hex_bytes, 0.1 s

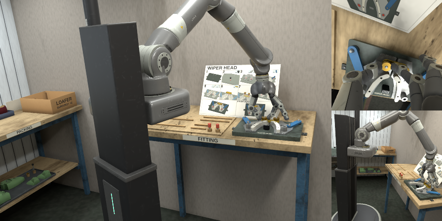R 438 467 1404, 5 100 -1, 97 -5 -22, 19, tips 0 -23 175, 30 94 176, 0 19 177, -30 96 176. Base. Camera 523, -2 27 96, 100 9 0

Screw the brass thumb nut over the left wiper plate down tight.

800800800800800800D918007EB802800800800800814802800800800800800800
